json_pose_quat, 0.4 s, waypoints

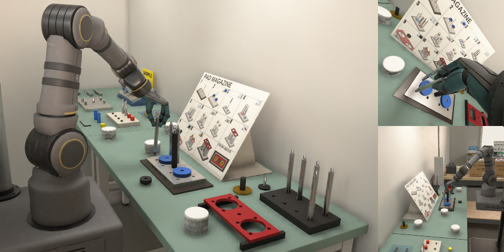R 403 259 997, 0 2 -100, 99 -13 0, 6, tips 13 29 105, 20 48 106, 6 48 106. Base. Camera -48 -817 1340, 45 85 -29, 89 -46 3
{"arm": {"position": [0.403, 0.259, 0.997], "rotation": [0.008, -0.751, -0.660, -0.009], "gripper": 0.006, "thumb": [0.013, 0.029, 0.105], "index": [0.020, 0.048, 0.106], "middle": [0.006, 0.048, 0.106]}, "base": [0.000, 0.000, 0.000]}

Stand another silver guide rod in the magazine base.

{"arm": {"position": [0.403, 0.259, 0.982], "rotation": [-0.001, -0.751, -0.660, -0.012], "gripper": 0.000, "thumb": [0.014, 0.035, 0.103], "index": [0.019, 0.044, 0.105], "middle": [0.005, 0.046, 0.105]}}
